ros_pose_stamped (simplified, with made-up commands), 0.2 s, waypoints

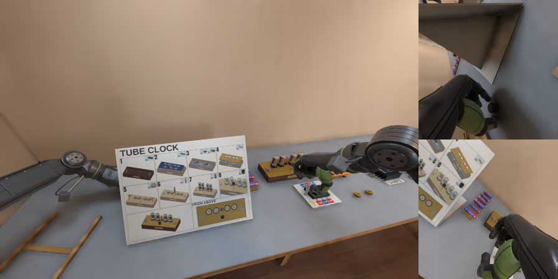R 480 -195 978, -1 -1 -100, 86 51 -1, 17, tips 17 24 106, 17 70 108, 6 44 74, -10 41 66, -22 39 60. L 469 448 820, 42 3 -91, -7 100 0, 18, tips 15 -24 124, 15 -70 126, 7 -44 74, -10 -40 66, -21 -39 59. Base. Camera 110 20 1327, 84 18 -52, 21 -98 0
right_pose: {position: {x: 0.4802, y: -0.1954, z: 0.9776}, orientation: {x: -0.496, y: -0.868, z: 0.008, w: 0.001}}
right_gripper: {position: 0.0172}
right_thumb: {thumb_x: 0.0172, thumb_y: 0.0245, thumb_z: 0.1064}
right_index: {index_x: 0.0168, index_y: 0.0698, index_z: 0.1081}
right_middle: {middle_x: 0.0064, middle_y: 0.0436, middle_z: 0.0738}
right_ring: {ring_x: -0.0103, ring_y: 0.0405, ring_z: 0.0662}
right_little: {little_x: -0.0217, little_y: 0.0386, little_z: 0.0598}
left_pose: {position: {x: 0.4691, y: 0.4484, z: 0.8195}, orientation: {x: -0.036, y: 0.976, z: 0.008, w: 0.217}}
left_gripper: {position: 0.0181}
left_thumb: {thumb_x: 0.0149, thumb_y: -0.0236, thumb_z: 0.1244}
left_index: {index_x: 0.0148, index_y: -0.0699, index_z: 0.1256}
left_middle: {middle_x: 0.0065, middle_y: -0.0436, middle_z: 0.0743}
left_ring: {ring_x: -0.0099, ring_y: -0.0401, ring_z: 0.0658}
left_little: {little_x: -0.0213, little_y: -0.0390, little_z: 0.0594}
base: {forward: 0.0000, left: 0.0000, turn_left: 0.000}

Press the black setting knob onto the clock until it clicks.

right_pose: {position: {x: 0.4801, y: -0.1959, z: 0.9775}, orientation: {x: -0.500, y: -0.866, z: 0.008, w: 0.003}}
right_gripper: {position: 0.0169}
right_thumb: {thumb_x: 0.0171, thumb_y: 0.0239, thumb_z: 0.1066}
right_index: {index_x: 0.0163, index_y: 0.0705, index_z: 0.1081}
right_middle: {middle_x: 0.0064, middle_y: 0.0440, middle_z: 0.0731}
right_ring: {ring_x: -0.0104, ring_y: 0.0406, ring_z: 0.0662}
right_little: {little_x: -0.0214, little_y: 0.0386, little_z: 0.0599}
left_pose: {position: {x: 0.4692, y: 0.4482, z: 0.8184}, orientation: {x: -0.032, y: 0.976, z: 0.009, w: 0.217}}
left_thumb: {thumb_x: 0.0150, thumb_y: -0.0237, thumb_z: 0.1246}
left_index: {index_x: 0.0145, index_y: -0.0702, index_z: 0.1257}
left_middle: {middle_x: 0.0066, middle_y: -0.0438, middle_z: 0.0743}
left_ring: {ring_x: -0.0097, ring_y: -0.0401, ring_z: 0.0665}
left_little: {little_x: -0.0207, little_y: -0.0395, little_z: 0.0600}
base: {forward: -0.0001, left: 0.0006, turn_left: 0.000}
